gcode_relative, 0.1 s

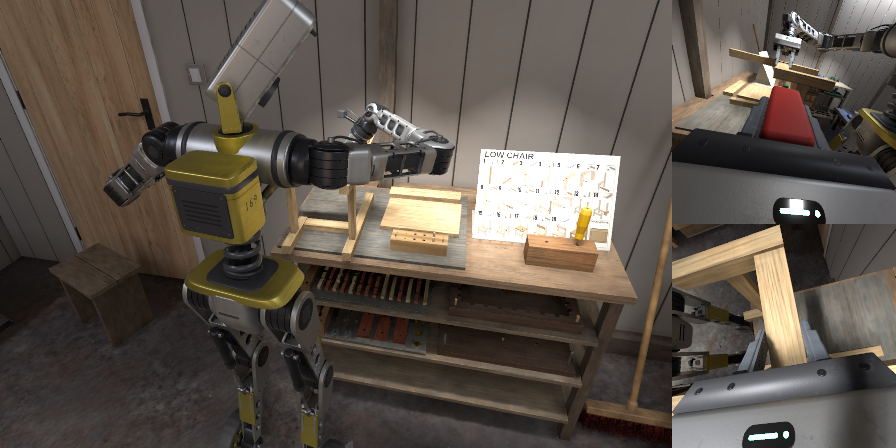R 454 -64 1035, -10 63 -77, 99 13 -3, 44. L 393 303 1028, 16 -99 3, -99 -16 0, 42. Base. Camera -750 -577 1620, 78 34 -53, 37 -93 -4

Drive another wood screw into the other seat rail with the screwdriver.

T1 G91 G1 X0.0 Y0.0 Z0.0 A0.0 B0.0 C0.0 S34.3
T2 G91 G1 X0.0 Y0.0 Z0.0 A0.0 B0.0 C0.0 S31.8
